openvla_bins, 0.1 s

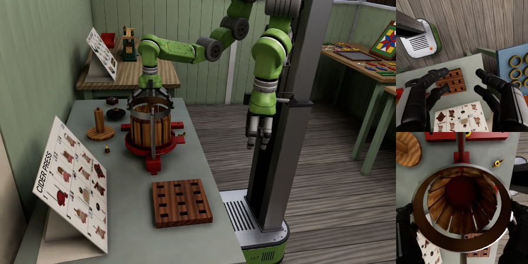R -201 -105 1288, -6 87 49, 98 -4 20, 126, tips 19 -88 137, 18 89 136, -18 90 136, -18 -90 136. L 162 20 859, -6 88 48, -8 47 -88, 50, tips 18 33 147, 18 -33 147, -18 -33 147, -18 33 146. Base. Camera 765, 6 -87 -48

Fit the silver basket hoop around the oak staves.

127 128 128 126 128 128 255 128 128 128 128 128 128 128 128 128 128 128 128 128 128 128 128 128 128 101 128 128 128 128 128 128 128 128 128 128 128 128 128 128 128
